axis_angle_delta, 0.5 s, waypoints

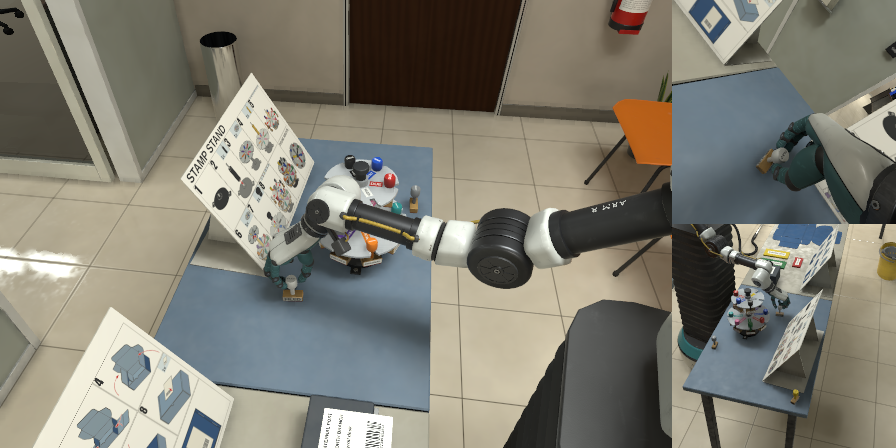R 631 -200 65, 0 0 -100, 82 57 0, 24, tips 15 28 124, 23 66 125, 6 68 125, -10 40 65, -22 39 59. Base. Camera 291 373 888, 27 -65 -71, -93 -37 -1

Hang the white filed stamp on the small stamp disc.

position: 0.1 0.0 -0.3; rotation: -0.46 -0.85 0.24 0.1; gripper: 0.0; thumb: 0.3 2.9 -1.2; index: -0.1 -1.4 -0.5; middle: -0.1 -1.4 -0.6; ring: 0.0 0.0 -0.2; little: 0.1 0.1 -0.1
base: 0.0 0.0 0.0
